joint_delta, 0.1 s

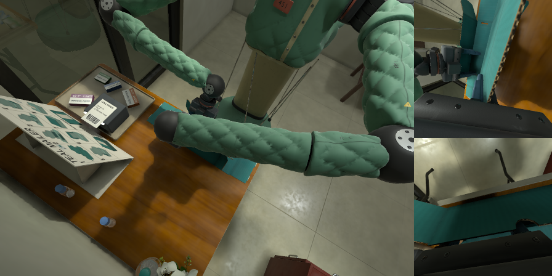R joints 59 47 -93 134 31 -86 91, 547 -123 768, 42 -1 -91, 2 100 0, 80. L joints 92 15 -108 93 118 -81 -20, 650 -107 892, -48 1 -88, 88 -2 -48, 2. Torso joints 673. Base. Camera 966 66 1565, -44 -14 -89, -51 85 12

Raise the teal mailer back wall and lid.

R495500497493497508501499 L500494513466523466481498 B500500500
